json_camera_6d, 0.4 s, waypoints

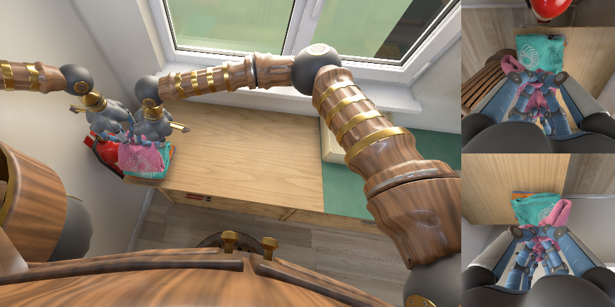R -292 -50 798, -28 41 87, -79 42 -45, 8, tips 0 -8 178, 9 1 178, -1 20 176, -18 3 178. L -412 -65 805, 2 47 88, -58 -71 39, 8, tips 0 10 179, 12 -1 180, 0 -18 179, -16 -2 179. Base. Camera 1775, 0 -47 -88
{"right": {"position": [-0.292, -0.050, 0.798], "rotation": [0.553, 0.807, -0.207, -0.786, 0.424, -0.450], "gripper": 0.008, "thumb": [0.000, -0.008, 0.178], "index": [0.009, 0.001, 0.178], "middle": [-0.001, 0.020, 0.176], "ring": [-0.018, 0.003, 0.178]}, "left": {"position": [-0.412, -0.065, 0.805], "rotation": [-0.814, 0.520, -0.259, -0.580, -0.713, 0.394], "gripper": 0.008, "thumb": [0.000, 0.010, 0.179], "index": [0.012, -0.001, 0.180], "middle": [0.000, -0.018, 0.179], "ring": [-0.016, -0.002, 0.179]}, "base": [0.000, 0.000, 0.000]}

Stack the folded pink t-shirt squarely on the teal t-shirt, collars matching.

{"right": {"position": [-0.325, -0.035, 0.804], "rotation": [0.549, 0.812, -0.197, -0.784, 0.418, -0.459], "gripper": 0.000, "thumb": [0.000, 0.016, 0.161], "index": [-0.026, 0.000, 0.150], "middle": [0.000, -0.010, 0.155], "ring": [0.017, 0.000, 0.153]}, "left": {"position": [-0.446, -0.050, 0.811], "rotation": [-0.815, 0.510, -0.276, -0.580, -0.718, 0.385], "gripper": 0.001, "thumb": [0.000, -0.017, 0.161], "index": [-0.026, 0.000, 0.150], "middle": [0.000, 0.019, 0.152], "ring": [0.022, 0.000, 0.151]}, "base": [0.000, 0.000, -0.001]}
